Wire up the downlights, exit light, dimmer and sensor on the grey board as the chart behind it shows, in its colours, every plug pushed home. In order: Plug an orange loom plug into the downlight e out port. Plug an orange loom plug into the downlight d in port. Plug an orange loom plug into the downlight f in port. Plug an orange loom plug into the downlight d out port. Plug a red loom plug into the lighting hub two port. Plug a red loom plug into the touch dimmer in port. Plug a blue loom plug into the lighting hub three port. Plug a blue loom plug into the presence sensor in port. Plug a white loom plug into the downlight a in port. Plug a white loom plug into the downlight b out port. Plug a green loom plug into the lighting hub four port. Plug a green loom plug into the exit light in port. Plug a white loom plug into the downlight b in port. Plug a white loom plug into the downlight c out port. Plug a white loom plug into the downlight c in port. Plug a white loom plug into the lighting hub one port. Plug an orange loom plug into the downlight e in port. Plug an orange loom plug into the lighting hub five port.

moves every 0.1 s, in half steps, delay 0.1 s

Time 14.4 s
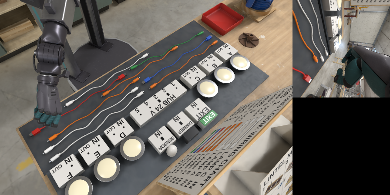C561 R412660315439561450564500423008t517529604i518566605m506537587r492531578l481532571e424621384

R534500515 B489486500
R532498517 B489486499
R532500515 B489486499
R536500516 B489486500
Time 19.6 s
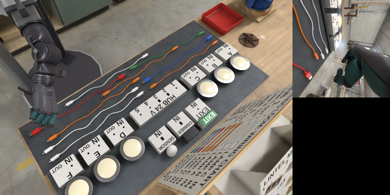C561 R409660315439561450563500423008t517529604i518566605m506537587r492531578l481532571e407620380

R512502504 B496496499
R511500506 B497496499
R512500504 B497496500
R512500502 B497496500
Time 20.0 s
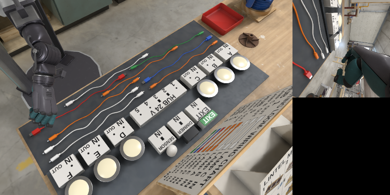C561 R408660315438561450563500423008t517529604i518566605m506537587r492531578l481532571e406620380

R510500503 B497496500
R508500503 B498497500
R506500501 B498497500
R506500501
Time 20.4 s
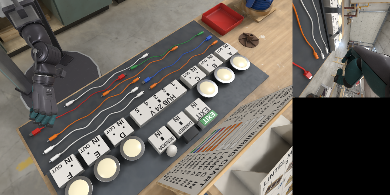C561 R408660315439561450563500423008t517529604i518566605m506537587r492531578l481532571e406620380

R504502501 B499498500
R506502503
R504500501 B499499500
hold
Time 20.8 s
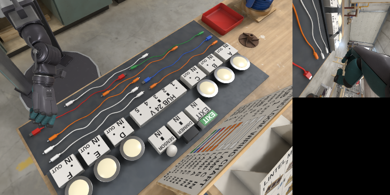C561 R408660315439561450563500423008t517529604i518566605m506537587r492531578l481532571e406620380

R502500500
hold
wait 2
E506501
E526504
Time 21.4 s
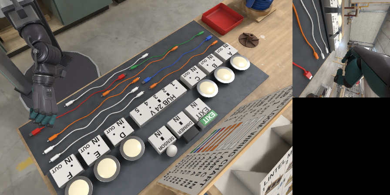C561 R408660315439561450563500423008t517529604i518566605m506537587r492531578l481532571e406620380

E556508
E580511
E588512
E571510
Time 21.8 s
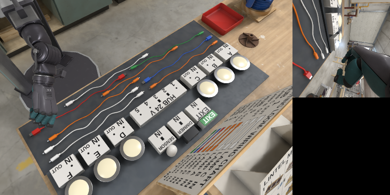C561 R408660315439561450563500423008t517529604i518566605m506537587r492531578l481532571e406620380

hold
hold
hold
hold
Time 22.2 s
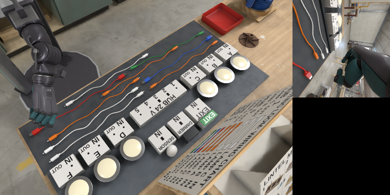C561 R408660315439561450563500423008t517529604i518566605m506537587r492531578l481532571e406620380

hold
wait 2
R508512498
R518524497500498500500
R525534495
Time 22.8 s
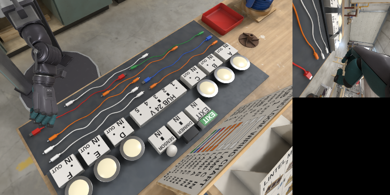C561 R408660315439561450563500423008t517529604i518566605m506537587r492531578l481532571e406621380

R527536496501498498500
R521530497
R514522497500498500500
R508512498
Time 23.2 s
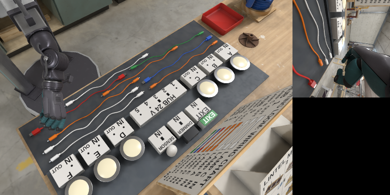C561 R414668314439561449564500423008t517529604i518566605m506537587r492531578l481532571e410627378

R506504499
hold
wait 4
R499502497
R499504497
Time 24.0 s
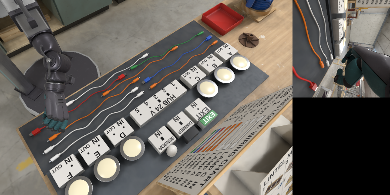C561 R415670314440561449565500424008t517529604i518566605m506537587r492531578l481532571e411628378

hold
hold
hold
R499516497
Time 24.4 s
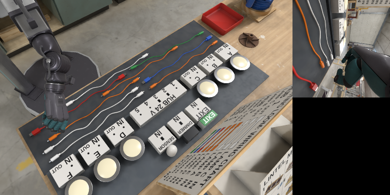C561 R414670314440561449565500424008t517529604i518566605m506537587r492531578l481532571e411629378

R496532495
R491548492
R489558491
R491558492501500498500
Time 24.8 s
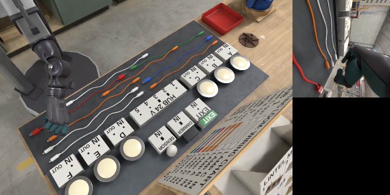C561 R413678313440561449565500424008t517529604i518566605m506537587r492531578l481532571e410634377

R493550493
R493542496
R495532497
R498518496
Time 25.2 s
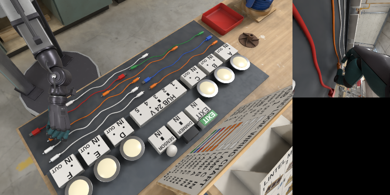C561 R411688311440562449565500424008t517529604i518566605m506537587r492531578l481532571e409643375

R499510497502502501500
hold
R500502500500500500500
hold
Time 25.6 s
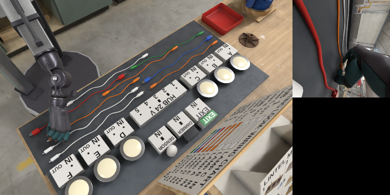C561 R411690311440562450564500423008t517529604i518566605m506537587r492531578l481532571e409645374

hold
Rt500501500i500499500
Rt501505500i501496500
hold
Ri501495499
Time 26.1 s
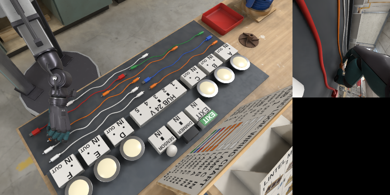C561 R411690311440562449564500424006t517530604i518566605m506537587r492531578l481532571e408645375

Rt500502500i501495499
Ri501495499
Rt500502500i501495499
Rt500502500
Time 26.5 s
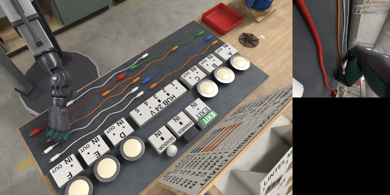C561 R411689311440562449564500424000t518534604i519562604m506537587r492531578l481532571e408645375

Ri500498499
Rt501505497i501494497m500499498r500500498l501500499
Rt502511493i503487492m500498496r500499496l502499497
Rt503516490i504483489m500498496l502499496
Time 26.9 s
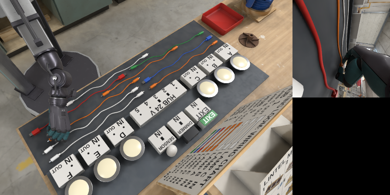C561 R411690311440562449564500424000t517536604i519560604m506536586r492531578l482532571e408645375

Rt502517490m500498496r500499496l502499496
Rm500498496r500499496l502499496
Ri503485490m500499496r500499496l501499496
R501504498i504484489m500499496r500499496l501499496
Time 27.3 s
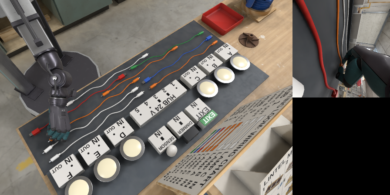C561 R411690311440562449564500424000t517537604i519558603m507534581r492530573l483530565e408645375

Rt503517489m500499496r500499496l501500497
Rm500499496r500499496l501500497
Rm500499496r500499496
Rm500499496r500499496l500501498
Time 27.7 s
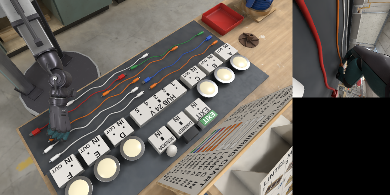C561 R411690311440562449564500424000t517537604i519558603m507532575r492528568l484529560e409645375

hold
Rm500500497r500500497l500501499
hold
Rl501500504
Rm500500499
hold
Rr499500498l501499504
hold
Rl502500504
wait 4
R501500498
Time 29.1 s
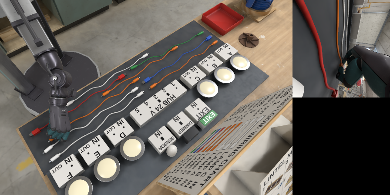C561 R411690311440562449564500424000t517537604i519558603m507532570r492528567l483529562e409645374

R501494498
R501488498
R500482500
R500472500501500498500
